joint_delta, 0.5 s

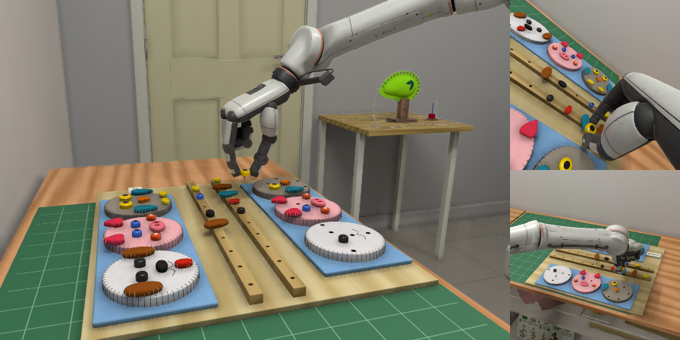R joints 41 25 86 28 50 -79, 653 -360 82, 8 -1 -100, 100 2 8, 8, tips 22 46 176, 22 87 178, 9 64 92, -14 60 82, -31 58 74. Torso joints 270. Base. Camera 910 497 321, -30 -92 -26, -95 31 1

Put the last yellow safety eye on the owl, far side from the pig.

R582528468484677261492t501508498i501493498m500500500r500500500l501500500 B500500500
